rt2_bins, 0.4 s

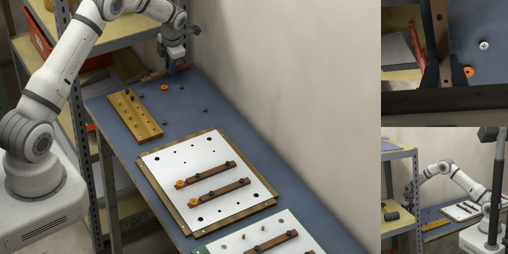R 653 271 49, 1 13 -99, -7 -99 -13, 17. Base. Camera -238 -1203 1344, 41 62 -67, 84 -55 0

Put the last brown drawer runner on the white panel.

0 98 54 140 128 128 128 255 128 128 128
